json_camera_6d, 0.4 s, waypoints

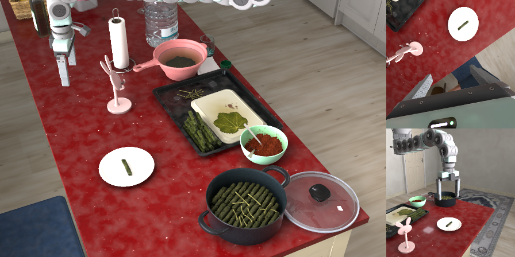R -419 -192 1736, -3 75 66, -1 66 -75, 110. Base. Camera 1335, -1 -75 -66
{"arm": {"position": [-0.419, -0.192, 1.736], "rotation": [1.000, 0.026, 0.012, -0.008, 0.662, -0.749], "gripper": 0.110}, "base": [0.000, 0.000, 0.000]}

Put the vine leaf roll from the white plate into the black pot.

{"arm": {"position": [-0.370, -0.104, 1.750], "rotation": [0.961, 0.253, -0.109, -0.244, 0.600, -0.762], "gripper": 0.089}, "base": [0.000, 0.000, 0.001]}
